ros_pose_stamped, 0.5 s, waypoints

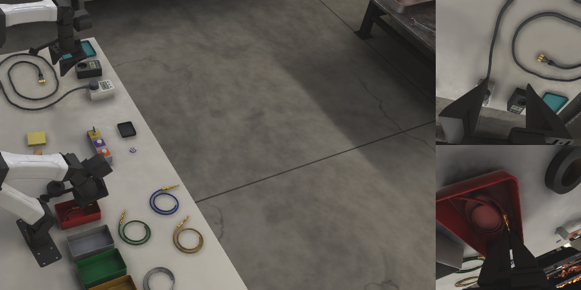R 228 -265 825, 34 17 -93, 16 96 23, 6. L 397 295 928, 1 -1 -100, 2 100 -1, 75. Camera -201 -1339 2286, 47 53 -71, 81 -57 12
right_pose: {position: {x: 0.2278, y: -0.2646, z: 0.8249}, orientation: {x: 0.099, y: 0.976, z: 0.104, w: 0.163}}
right_gripper: {position: 0.0058}
left_pose: {position: {x: 0.3972, y: 0.2947, z: 0.9282}, orientation: {x: 0.011, y: 1.000, z: -0.004, w: 0.006}}
left_gripper: {position: 0.0750}

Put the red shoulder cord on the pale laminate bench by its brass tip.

right_pose: {position: {x: 0.2325, y: -0.2666, z: 0.9986}, orientation: {x: 0.090, y: 0.959, z: 0.120, w: 0.239}}
right_gripper: {position: 0.0000}
